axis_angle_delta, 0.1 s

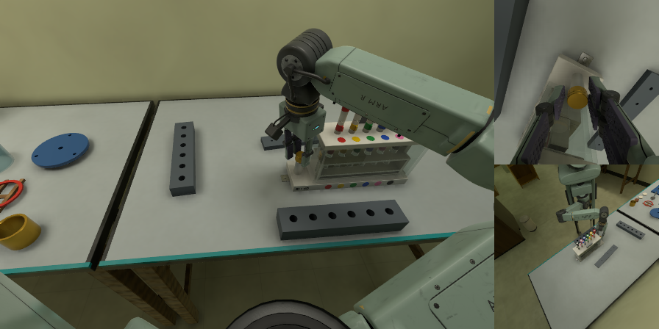R 649 97 95, 15 -9 -99, 51 86 0, 32. Base. Head 26 46. Camera 228 35 482, 62 30 -72, 44 -90 0

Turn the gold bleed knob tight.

position: -0.1 -0.3 0.0; rotation: 0.00 0.00 1.00 17.5; gripper: 2.5
base: 0.0 0.0 0.0
